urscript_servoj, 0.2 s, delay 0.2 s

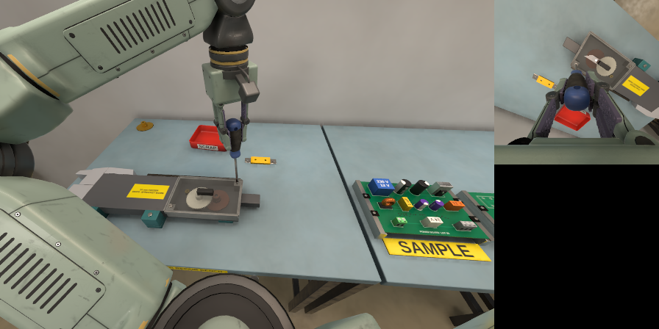R joints -52 120 57 110 49 106 97, 562 -92 215, 0 0 -100, -17 98 0, 31. Torso joints 585. Base. Head -17 45. Camera 233 -24 457, 68 -21 -71, -29 -96 0
servoj([-0.9136, 2.0883, 0.9950, 1.9167, 0.8600, 1.8569, 1.7016])
rq_move(190)
set_torso([0.585])
set_base([0.000, 0.000, 0.0000])
set_head([-0.2962, 0.7859])

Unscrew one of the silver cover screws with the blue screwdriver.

servoj([-0.9222, 2.0884, 0.9948, 1.9283, 0.8623, 1.8445, 0.7566])
rq_move(255)
set_base([0.000, 0.000, 0.0001])
